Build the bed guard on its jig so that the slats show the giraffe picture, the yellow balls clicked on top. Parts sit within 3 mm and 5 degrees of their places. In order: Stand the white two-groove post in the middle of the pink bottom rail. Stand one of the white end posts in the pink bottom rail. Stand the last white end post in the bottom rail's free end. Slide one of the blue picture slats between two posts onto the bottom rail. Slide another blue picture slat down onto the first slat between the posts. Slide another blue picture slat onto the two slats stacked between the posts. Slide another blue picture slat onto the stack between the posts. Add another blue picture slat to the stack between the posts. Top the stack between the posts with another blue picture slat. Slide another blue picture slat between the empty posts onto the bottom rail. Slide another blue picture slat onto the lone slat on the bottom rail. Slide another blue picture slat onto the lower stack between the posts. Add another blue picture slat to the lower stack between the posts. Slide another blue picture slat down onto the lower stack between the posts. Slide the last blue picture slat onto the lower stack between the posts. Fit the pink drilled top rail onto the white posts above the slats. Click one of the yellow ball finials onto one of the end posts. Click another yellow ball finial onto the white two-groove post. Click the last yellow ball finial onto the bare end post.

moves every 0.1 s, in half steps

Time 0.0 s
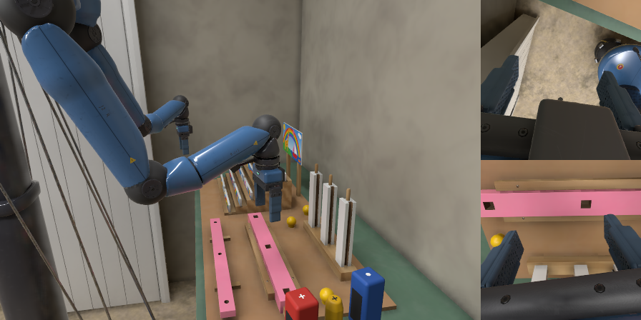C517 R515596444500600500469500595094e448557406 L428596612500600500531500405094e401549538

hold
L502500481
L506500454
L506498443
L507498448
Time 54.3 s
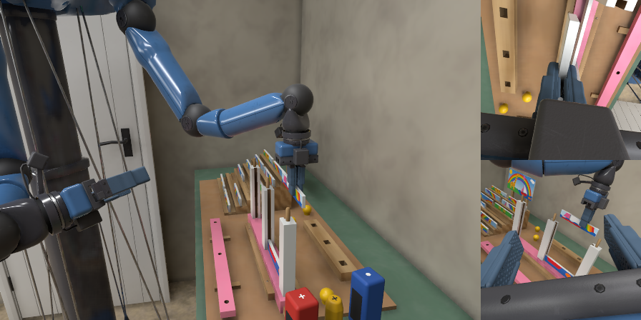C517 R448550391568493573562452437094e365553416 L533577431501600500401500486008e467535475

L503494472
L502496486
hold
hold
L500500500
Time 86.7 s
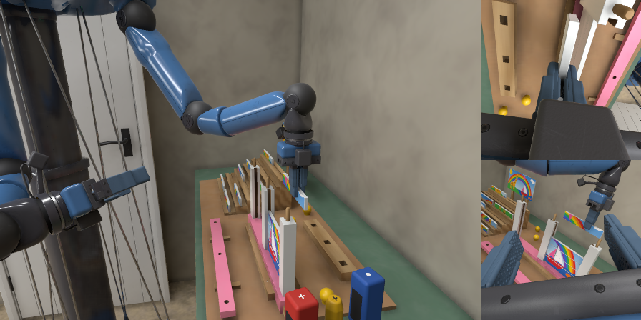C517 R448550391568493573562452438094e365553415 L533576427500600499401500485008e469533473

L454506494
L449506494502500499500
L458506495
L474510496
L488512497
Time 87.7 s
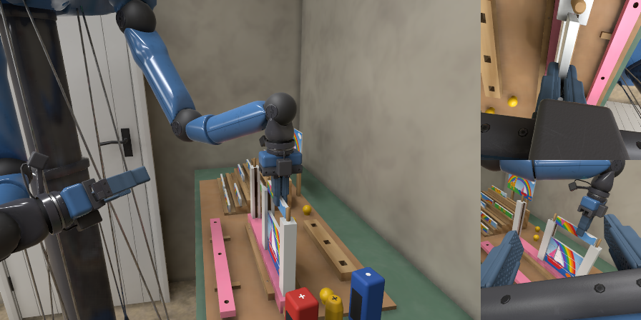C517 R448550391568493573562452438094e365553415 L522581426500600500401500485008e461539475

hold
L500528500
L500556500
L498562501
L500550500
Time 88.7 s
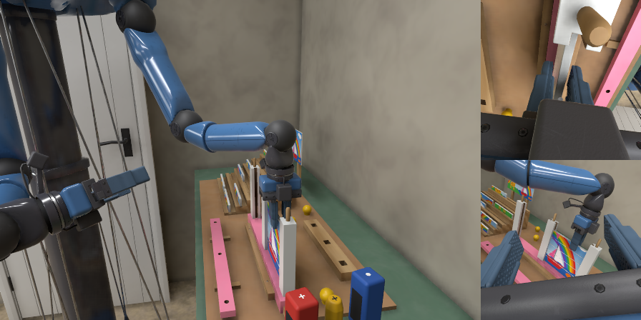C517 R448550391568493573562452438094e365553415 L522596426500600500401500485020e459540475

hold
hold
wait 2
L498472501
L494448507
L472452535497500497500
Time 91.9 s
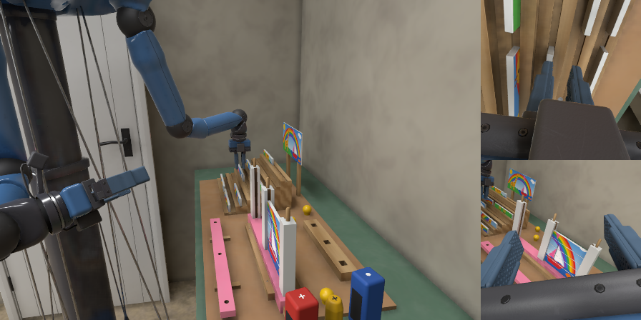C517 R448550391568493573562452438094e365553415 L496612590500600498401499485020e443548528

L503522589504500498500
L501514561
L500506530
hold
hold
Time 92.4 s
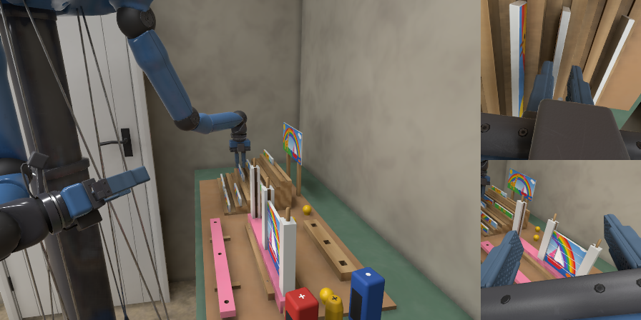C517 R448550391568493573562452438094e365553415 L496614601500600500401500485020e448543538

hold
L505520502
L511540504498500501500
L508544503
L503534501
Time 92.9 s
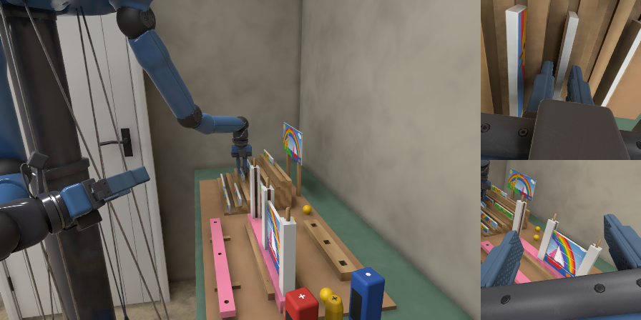C517 R448550391568493573562452438094e365553415 L498622601500600499401500485020e450541541

L500522500
L500508500
hold
hold
L500500500500500500480
hold
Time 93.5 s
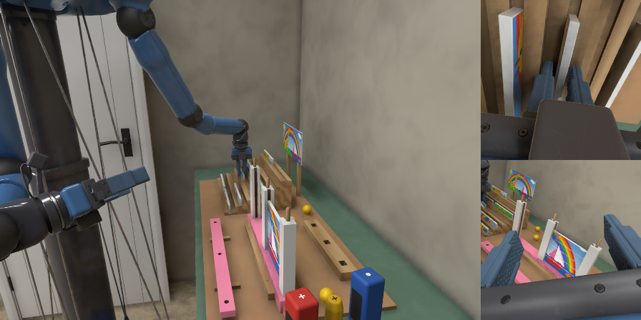C517 R448550391568493573562452438094e365553415 L498624601500600499401500485020e451541542

hold
hold
hold
hold
hold
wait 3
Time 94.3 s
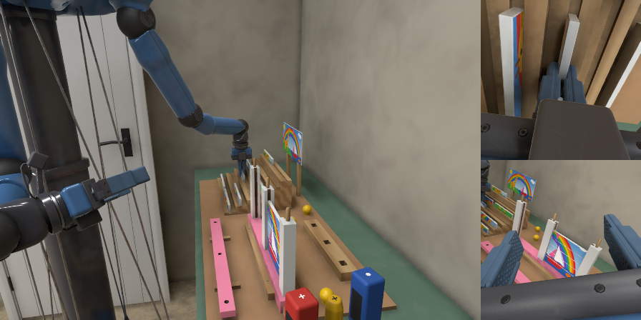C517 R448550391568493573562452438094e365553415 L498624601500600499401500485008e451541542

L500470500
L503440492
L514434463
L526444431
L536456405
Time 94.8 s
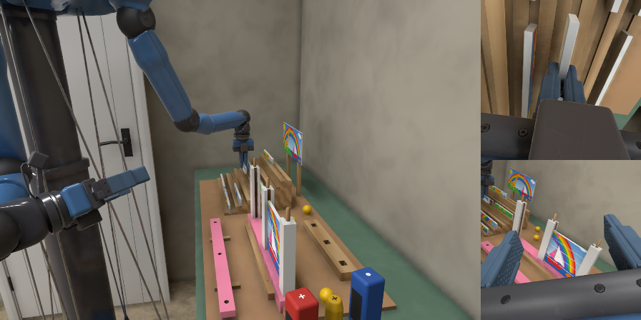C517 R448550391568493573562452438094e365553416 L500613596500600500401500485008e448545534

L543466391
L545472386
L546472383
L544472384
L541470385
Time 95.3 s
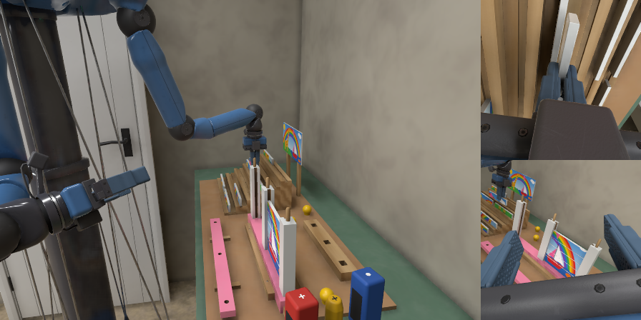C517 R448550391568493573562452438094e365553415 L512603566500600500401500485008e446549520

L537472383
L534474380
L527476378
L522476378
L520476377
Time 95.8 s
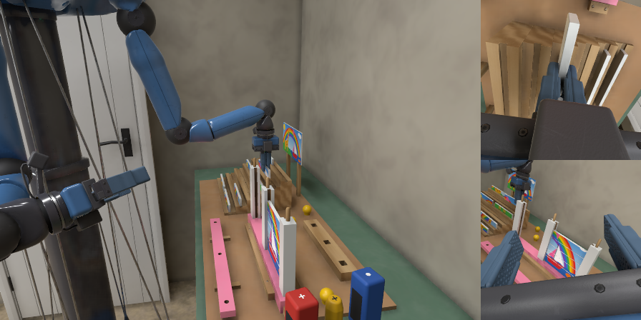C517 R448550391568493573562452438094e365553415 L522595530500600500401500485008e445550511

L514476375
L512476376
L512478376
L512478376
L514476375
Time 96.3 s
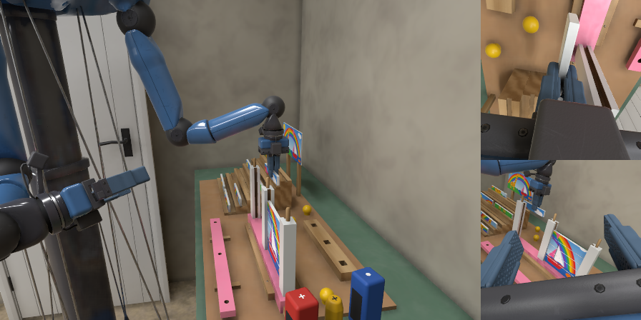C517 R448550391568493573562452438094e365553415 L526589496500600500401500485008e448549503

L514476375
L512478376
L512478376
L512476376
L512476376
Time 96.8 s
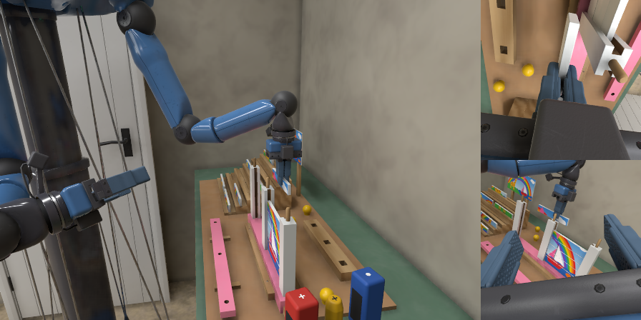C517 R448550391568493573562452438094e365553415 L530583462500600500401500485008e458545491

L512476376
L512478381
L511480392
L508484420
L506488449
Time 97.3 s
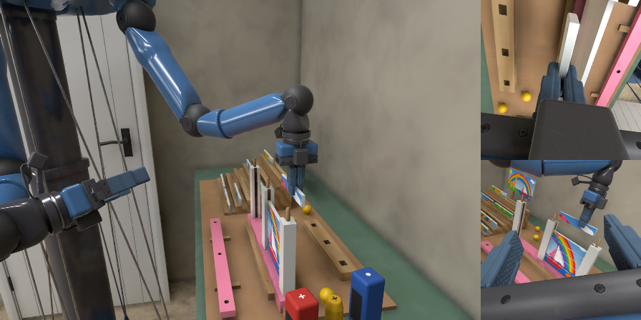C517 R448550391568493573562452437094e365553416 L533577432500600500401500485008e468535475

L503492472
L502494484
hold
hold
hold
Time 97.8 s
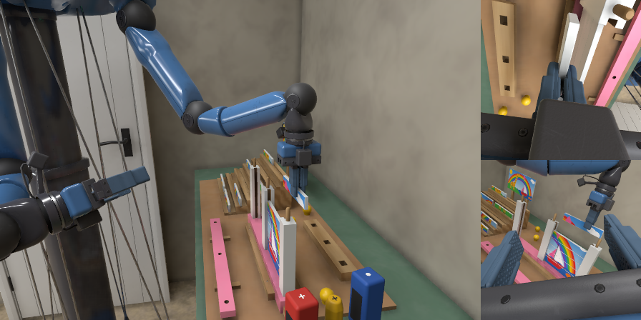C517 R448550391568493573562452438094e365553415 L533576427500600499401500485008e469533473

L477502497504500500500
L453506493507500501500
L448506492507500501500
L457504493507500501500
L472508495
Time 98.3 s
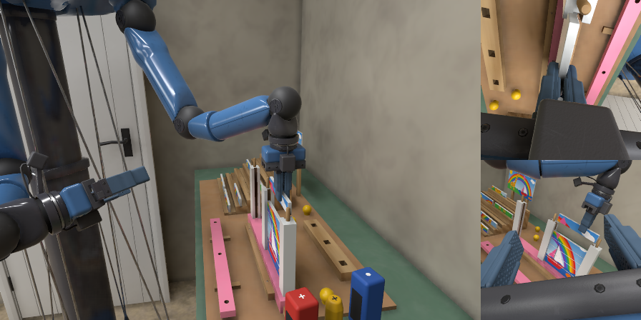C517 R448550391568493573562452438094e365553415 L523578426499600505401500485008e463536472

L488510499
L498514501
L500514500
hold
hold
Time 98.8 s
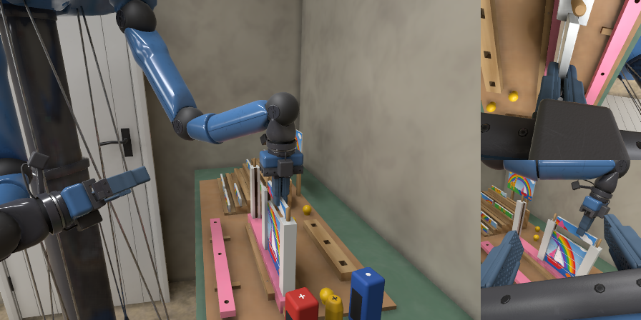C517 R448550391568493573562452438094e365553415 L522581425499600505401500485008e462537472

hold
hold
hold
L501510502
L501520502
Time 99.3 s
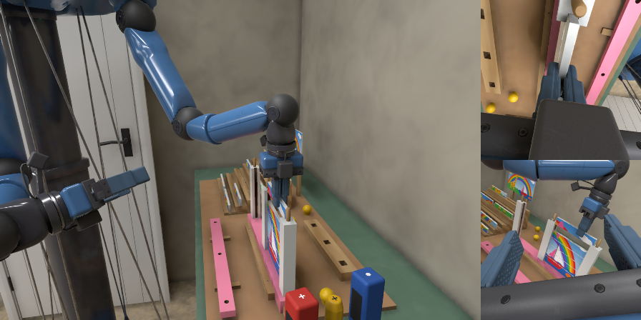C517 R448550391568493573562452438094e365553415 L522581425499600505401500485008e462537473

L498524501
L500522500
L500520500
L500518500500500500512
L500510500
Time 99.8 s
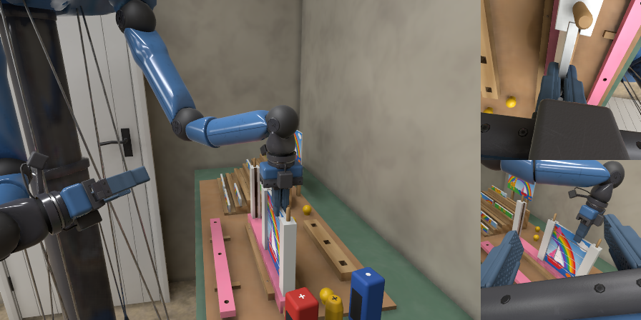C517 R448550391568493573562452438094e365553415 L522588425499600505401500485008e461538473

hold
L500500500
hold
hold
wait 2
R493518499503504497500 L501470502
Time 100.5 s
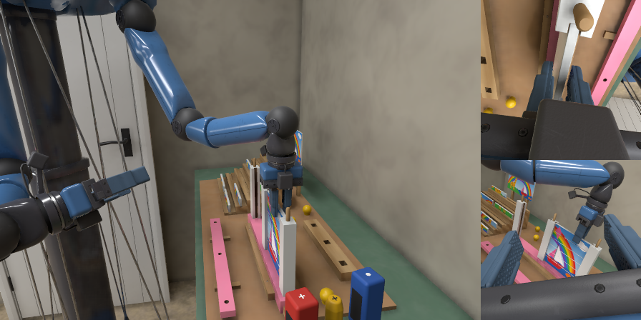C517 R448550391568493573562452438094e365553415 L522588425499600505401500485020e461538473

R485538496505508491500 L505446511500502500500
R478554495506512489500 L524456548497510499500
R474560496508512488500 L545478590496518500500
R479550498507510490500 L556488611496522500500
R488532499504508494500 L556492611496522500500
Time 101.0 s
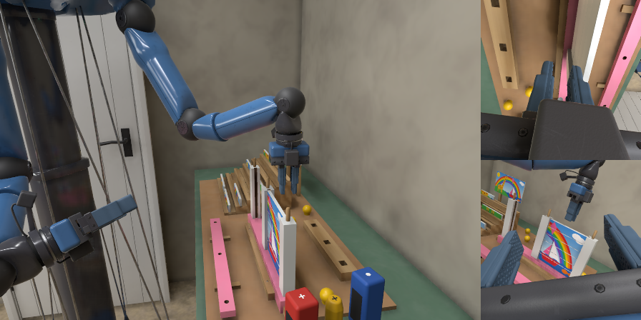C517 R442563389574482565551451429094e363553419 L530579442500600502400500497020e464539481

R496516500 L544496588496518500500
L531496559498512501500
L514498527
L502498505
hold
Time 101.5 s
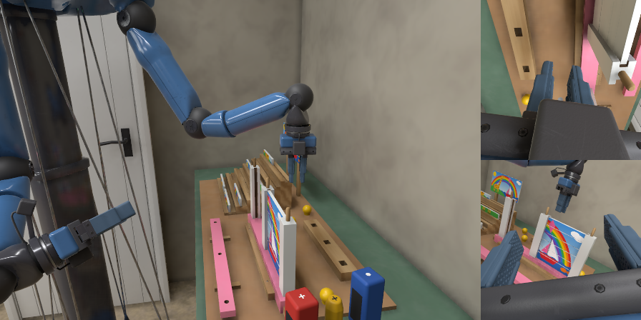C517 R442565389575480564549451428094e363553420 L537578456499600500400499507020e467539487

hold
B500501501
B496506511
B489514527
B481523544
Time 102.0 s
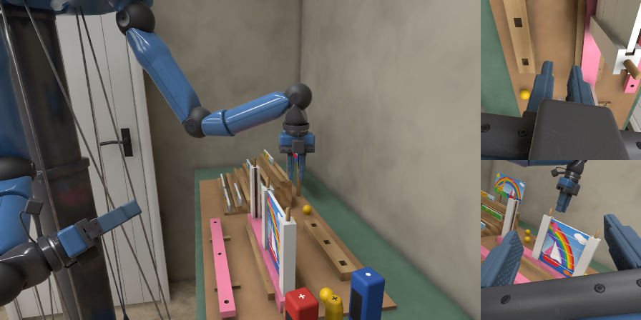C517 R445566394572480567552451430094e365553423 L538578464500600501400500503020e465539493

L499498513497500499500 B477528553
B476529554
B479525547
B486517533
B494506515
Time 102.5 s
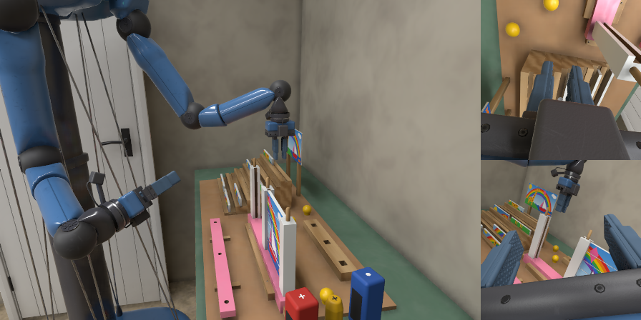C517 R453565429559481579563450441094e370553439 L532578515500600499401500485020e456540527

hold
hold
hold
hold
hold
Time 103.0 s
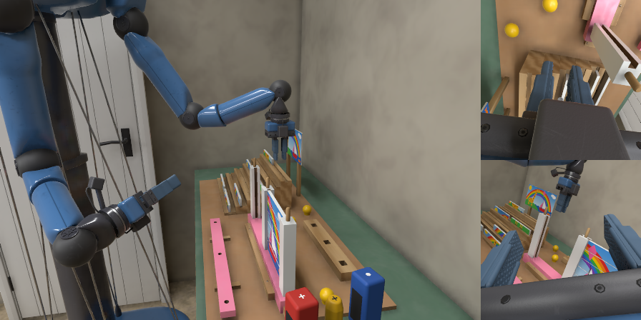C517 R454566425559480579564451440094e370553438 L532578511500600500401500485020e456540526

hold
hold
hold
hold
L491518518 B500500500
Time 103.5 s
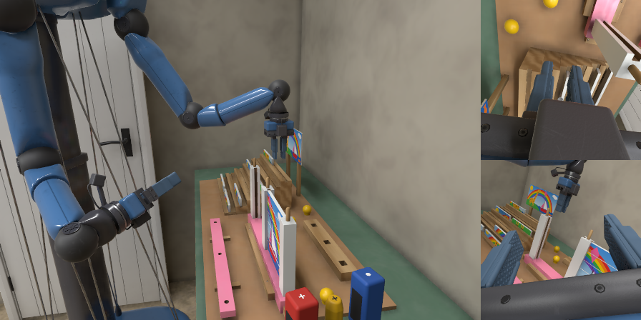C517 R453565426558480579564451441094e370553439 L532578513500600500401500484020e456540527

L481536547
L469554571
L464564585
L462568587
L462570585
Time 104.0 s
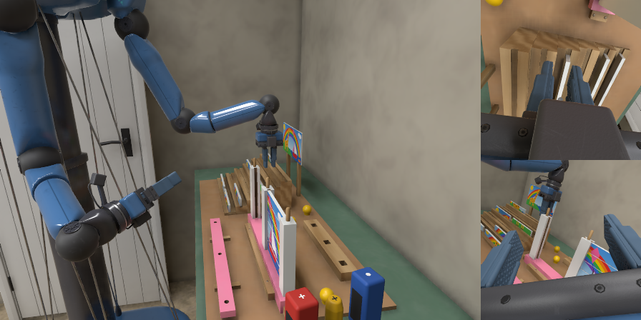C517 R453565427558481579564451441094e370553439 L524593532500600499401500484020e445546535

L463568581502502500500
L466562576
L473548560
L482532540
L492516520
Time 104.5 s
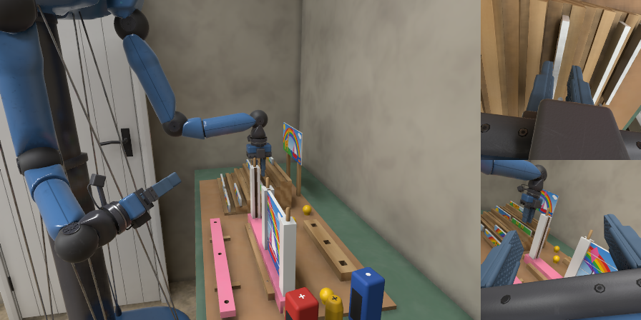C517 R453565427558481579564451441094e370553439 L516607549500600500401500485020e436549539

hold
hold
hold
hold
L505518505
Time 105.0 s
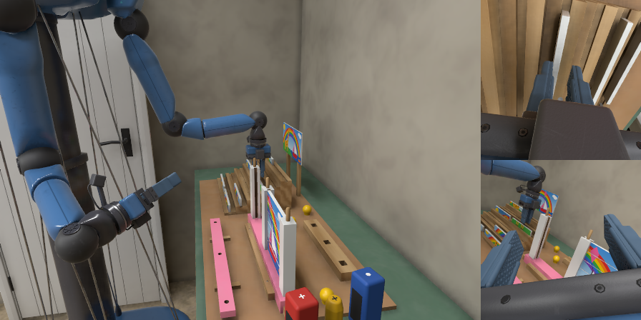C517 R453565427558480579564451441094e370553439 L515609551500600500401500485020e436549540

L508538509498500500500
L505542507
L503536504
L502522500
L500508500
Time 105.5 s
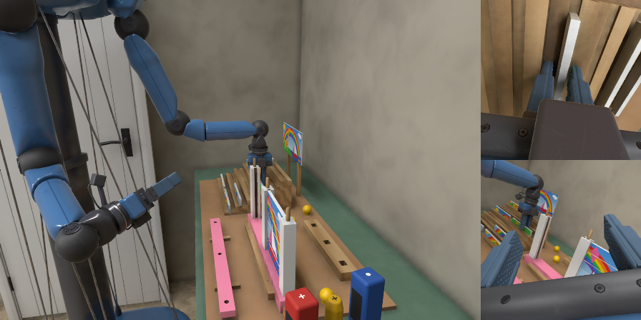C517 R453565427558481579564451441094e370553439 L517618552500600499401500485020e439548540

hold
L500500500
L500500500500500500480
hold
hold
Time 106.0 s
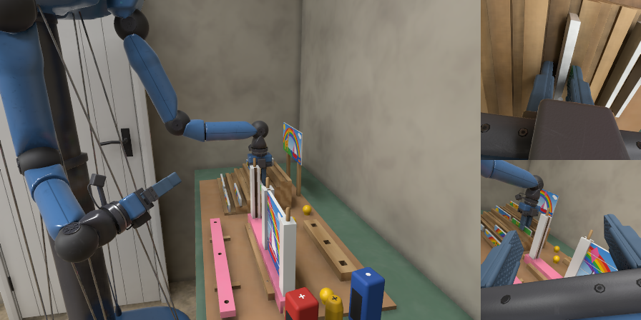C517 R453565427558481579564451441094e370553439 L517619552500600499401500485020e439548540

hold
hold
hold
hold
hold
L500470498
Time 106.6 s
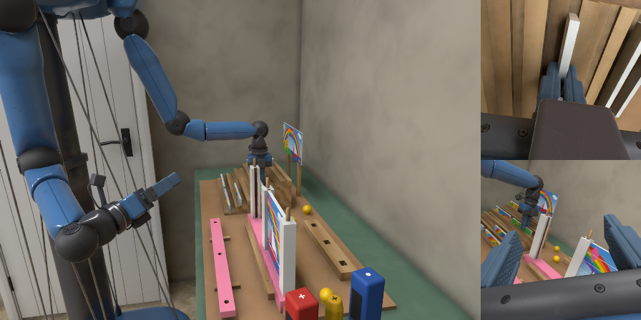C517 R453565427558481579564451441094e370553439 L516618552500600499401500485008e439548540

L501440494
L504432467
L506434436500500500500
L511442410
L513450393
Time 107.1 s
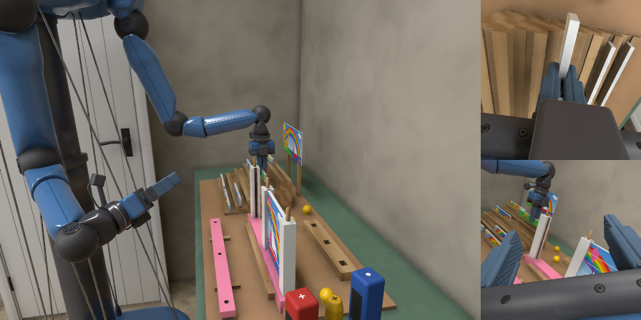C517 R453565427558480579564451441094e370553439 L519600536500600500401500485008e438548537

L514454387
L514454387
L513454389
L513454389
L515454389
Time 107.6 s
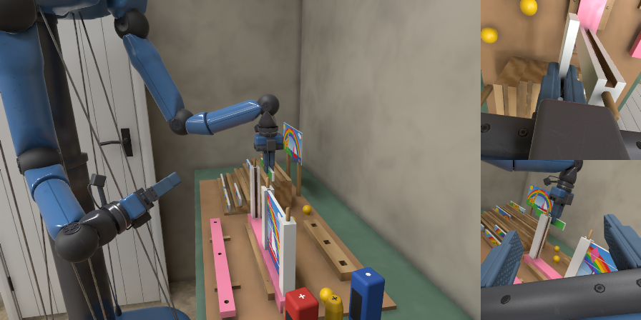C517 R453565427558481579564451441094e370553439 L522589508500600500401500485008e446545527

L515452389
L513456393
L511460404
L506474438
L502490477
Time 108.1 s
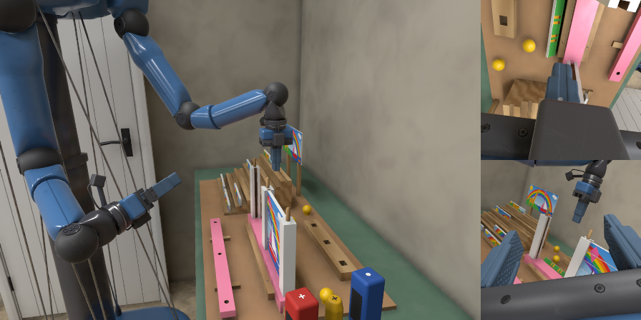C517 R453565427558480579564451441094e370553439 L525578482500600500401500485000e455538514

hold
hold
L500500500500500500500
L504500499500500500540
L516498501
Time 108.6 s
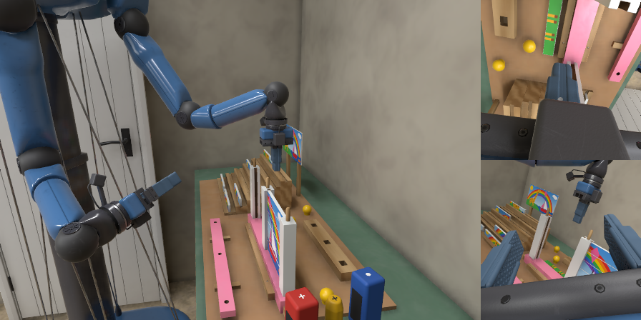C517 R453565427558481579564451441094e370553439 L526578481500600500401500485000e455537514

L525500503
L525500505
L522498506
hold
hold
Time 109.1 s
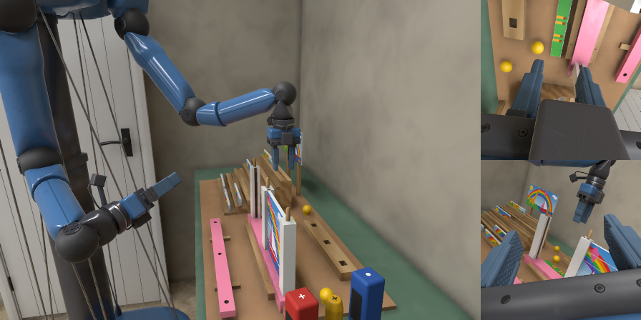C517 R453565427558481579564451441094e370553439 L531578482500600500401500485040e459534514

hold
hold
hold
R500502500 L500502500
R500510500e500510500 L500510500e500510500
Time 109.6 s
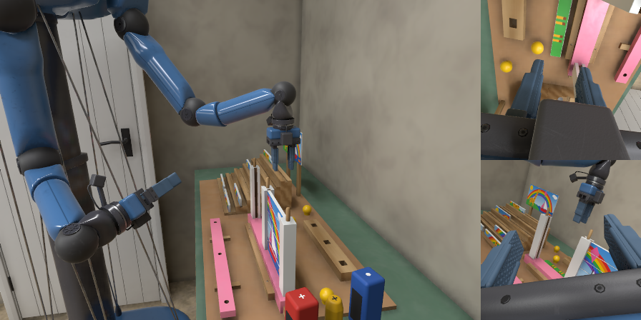C517 R453565427558480579564451441094e370553439 L531578482500600500401500485040e459534514

R500522500e500524500 L500524500e500524500
R500536500e500536500 L500536500e500536500
R500548500e502540498 L500546500e500542500
R500550500e502542498 L500550500e498542500
R500542500e500540500 L500544500e500542500
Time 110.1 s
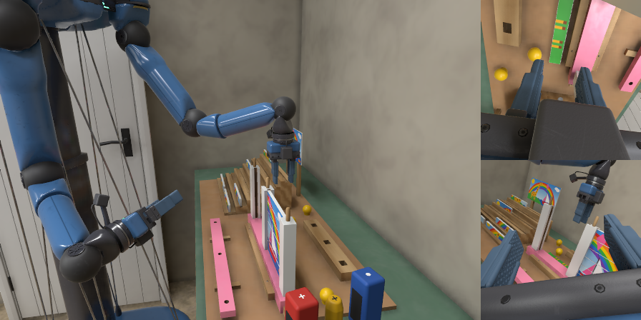C517 R453578427558480579564451441094e370562438 L531590482500600500401500485040e459544514

R500540500e500540500 L500540500e500540500
R498540500e500540500 L500538500e500540500
R498536500e500540500 L500536500e500540500
R500536500e498540500 L500536500e500540500
R500540500e500540500 L500540500e500540500
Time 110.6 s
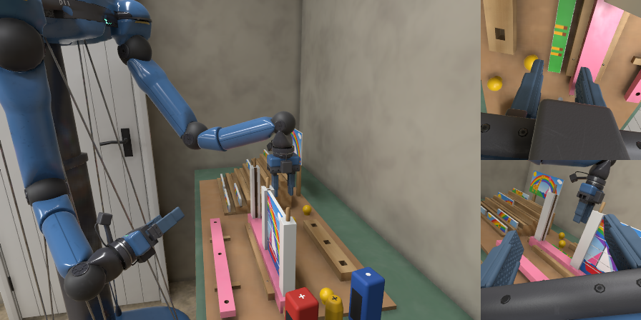C517 R453589427558480579564451441094e370574438 L531601482500600500401500485040e459555514

R500540500e500540500 L500542500e500540500
R500534500e498540502 L500534500e500540500
R500522500e496536503 L498522500e502536500
hold
hold
